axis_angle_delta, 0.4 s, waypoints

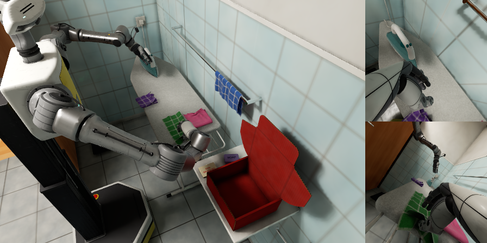R 570 -62 55, -1 47 -88, -3 88 47, 33, tips 14 24 134, 25 74 136, 7 74 135, -11 75 132. L 571 483 232, 35 -71 -61, -35 -70 62, 26, tips 15 -30 134, 25 -71 136, 7 -72 135, -11 -72 131. Base. Camera 283 -881 999, 24 67 -70, 92 -39 -6

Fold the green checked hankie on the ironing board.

right position: 0.1 -0.2 0.0; gripper: 2.1; thumb: 0.1 0.6 0.0; index: 0.0 -0.6 0.0; middle: 0.0 -0.7 0.0; ring: 0.0 -0.7 0.0
left position: 0.0 0.0 0.0; gripper: 2.6; thumb: 0.0 0.0 0.0; index: 0.0 0.0 0.0; middle: 0.0 0.0 0.0; ring: 0.0 0.0 0.0
base: 0.0 0.0 0.0
